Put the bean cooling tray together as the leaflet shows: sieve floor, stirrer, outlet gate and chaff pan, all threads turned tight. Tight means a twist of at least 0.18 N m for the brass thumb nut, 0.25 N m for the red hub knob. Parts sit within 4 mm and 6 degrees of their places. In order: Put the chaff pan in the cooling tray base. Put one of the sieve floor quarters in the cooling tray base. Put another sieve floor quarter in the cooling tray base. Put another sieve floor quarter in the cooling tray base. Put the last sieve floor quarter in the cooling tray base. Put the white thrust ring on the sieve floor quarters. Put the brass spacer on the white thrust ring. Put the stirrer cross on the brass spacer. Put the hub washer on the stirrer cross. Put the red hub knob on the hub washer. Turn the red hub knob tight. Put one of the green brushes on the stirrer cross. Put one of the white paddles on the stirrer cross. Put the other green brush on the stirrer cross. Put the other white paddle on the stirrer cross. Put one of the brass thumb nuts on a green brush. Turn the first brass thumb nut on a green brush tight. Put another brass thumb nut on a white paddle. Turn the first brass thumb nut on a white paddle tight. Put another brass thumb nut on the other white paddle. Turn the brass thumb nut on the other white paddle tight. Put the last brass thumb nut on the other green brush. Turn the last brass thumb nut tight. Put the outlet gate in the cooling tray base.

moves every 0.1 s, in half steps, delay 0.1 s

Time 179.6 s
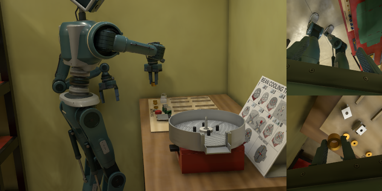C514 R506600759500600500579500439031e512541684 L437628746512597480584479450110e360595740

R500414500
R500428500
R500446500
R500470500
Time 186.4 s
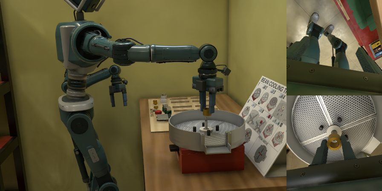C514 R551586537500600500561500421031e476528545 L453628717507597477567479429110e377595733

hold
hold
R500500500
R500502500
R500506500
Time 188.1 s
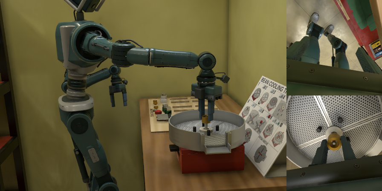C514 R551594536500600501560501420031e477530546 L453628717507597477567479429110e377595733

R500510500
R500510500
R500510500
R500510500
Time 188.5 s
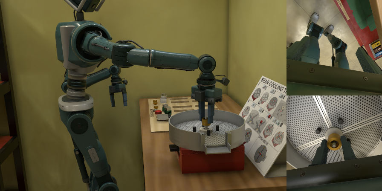C514 R551596536500600501560501420031e477531546 L453628717507597477567479429110e377595733

R500510500e498496501
R500510500e498496501
R500510500499500498500e497498499
R500510500
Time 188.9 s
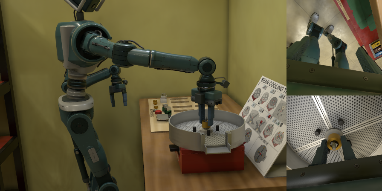C514 R551599536501600501560500420031e477530546 L453627717507597477567479429110e377595733

R500510500
R500510500
hold
hold
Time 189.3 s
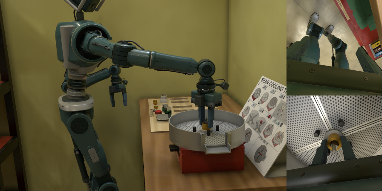C514 R551600536501600501560500420031e477531546 L453628717507597477567479429110e377595733

hold
R500500500
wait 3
R500502500500500500510
hold
hold
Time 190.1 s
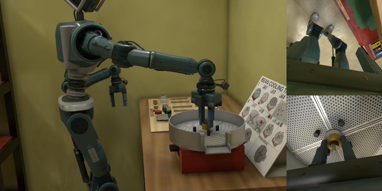C514 R551600536501600501560500420041e477531546 L453628717507597477567479429110e377595733

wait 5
R499500498
R499500496
hold
hold
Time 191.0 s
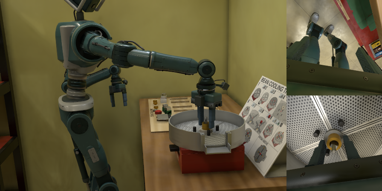C514 R551600536501600501560500420041e477531546 L453628717507597477567479429110e377595733

hold
R501478502
R500454506500500500503
R503432523500498500500
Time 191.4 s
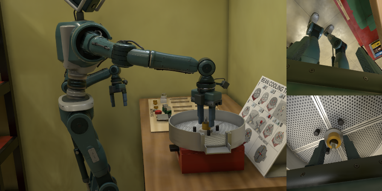C514 R551595536501600501560500420043e476529545 L453628717507597477567479429110e377595733

R506428547501496502505
R512450585500496500500
R516480616500496500503
R520504632498494501500
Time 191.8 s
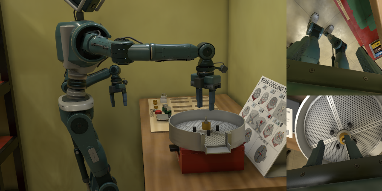C514 R553585556501600500563500422051e477528546 L453628717507597477567479429110e377595733

R521512634501494502504
R520518632501496502500
R519520630500496500504
R518524631500496500500e553512546
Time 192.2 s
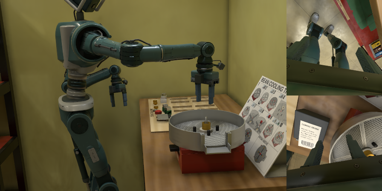C514 R557588581500600500565500424059e487532553 L453628717507597477567479429110e377595733

R518528631500496500503e553514552
R519530630502496499500
R519534630502494499503
R519536628
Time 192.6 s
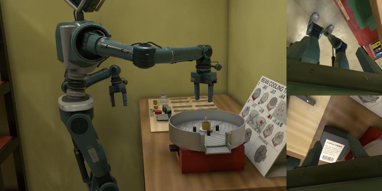C514 R561594608500600500568500426065e498536566 L453628717507597477567479429110e377595733

R518538626500496500504
R519540624500496500500
R518542622500494500503
R515550608
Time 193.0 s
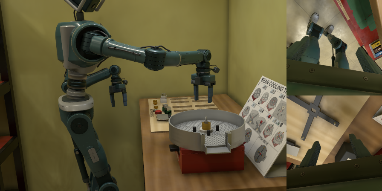C514 R564603634499600500570500429072e508541585 L453628717507597477567479429110e377595733

R512556590500496500500
R508558557
R504552531
R502532510
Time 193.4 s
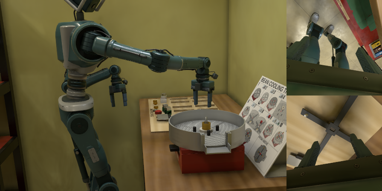C514 R566615648499600500571501430072e510546599 L453628717507597477567479429110e377595733

R501510502501500497503
hold
hold
hold
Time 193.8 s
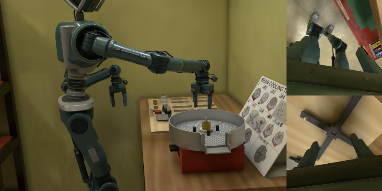C514 R566616648500600500571500430075e510547599 L453628717507597477567479429110e377595733

hold
R503516503500498500487
R504534505500498500483
R502544506
R501544502
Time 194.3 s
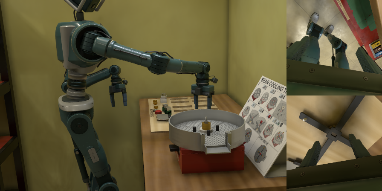C514 R567620649500600500572500430058e510549602 L453628717507597477567479429110e377595733

R500540500
R502534499
R500520500
R500506500
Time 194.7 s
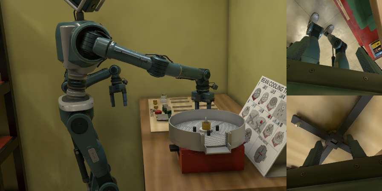C514 R567628649500600500572500430058e509552605 L453628717507597477567479429110e377595733

hold
R500500500500500500476
hold
hold
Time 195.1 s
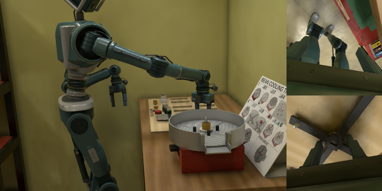C514 R567628649500600500572500430045e509552605 L453628717507597477567479429110e377595733

hold
hold
hold
R500478500
R500456494
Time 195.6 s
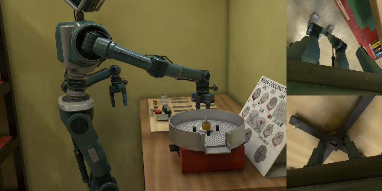C514 R567626649500600500572500430045e509552604 L454628717507597477567479429110e377595733

R498426473
R493412449
R491408424
R487418408
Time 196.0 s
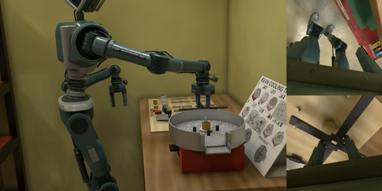C514 R565609637500600500572500430045e509545591 L453628717507597477567479429110e377595733

R485426398
R485428396
R485430396501498502500
R484434394
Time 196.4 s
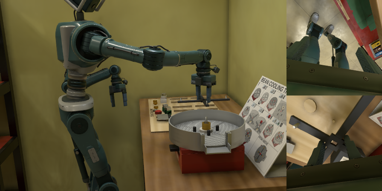C514 R562596618500600500572500431045e502538572 L453628717507597477567479429110e377595733

R485438392
R484444388498500501500
R482452384
R482460384
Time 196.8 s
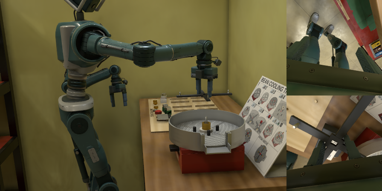C514 R559584592500600500573500431045e493532559 L453628717507597477567479429110e377595733

R483468382500500500500
R482474380
R482484380500498500500
R482492378
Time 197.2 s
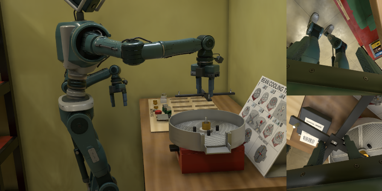C514 R556580570500600500573500432045e483529550 L453628717507597477567479429110e377595733

R482496378
R481500383
R483512393
R485526409498500501500
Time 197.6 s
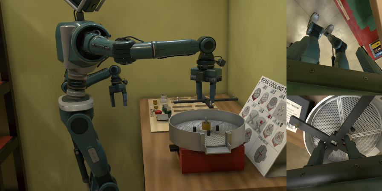C514 R552581545500600501573500432045e477527546 L453627717507597477567479429110e377595733

R491536439
R496538469
R499524492
hold
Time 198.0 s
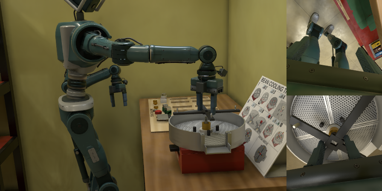C514 R551589536499600500574500432045e476529546 L453628717507597477567479429110e377595733

hold
hold
R500498500
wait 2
R498502501502500499500
R498506501
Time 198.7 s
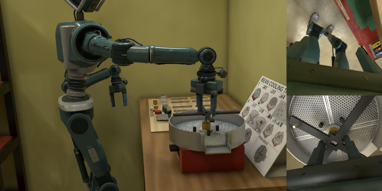C514 R551589536500600500573500432045e476529545 L453628717507597477567479429110e377595733

R498508501
R500508500
R500508500
R500506500
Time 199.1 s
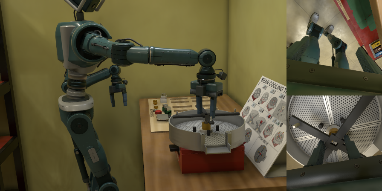C514 R551591536500600501573501432045e476529546 L453628717507597477567479429110e377595733

R499506503
R499508503
R500508500
R500506500
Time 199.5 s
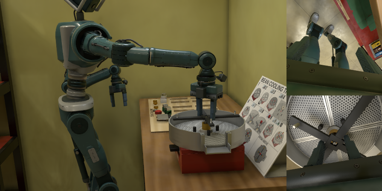C514 R551593536500600501573501432045e477530546 L453628717507597477567479429110e377595733

hold
hold
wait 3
R499498498
R499502498
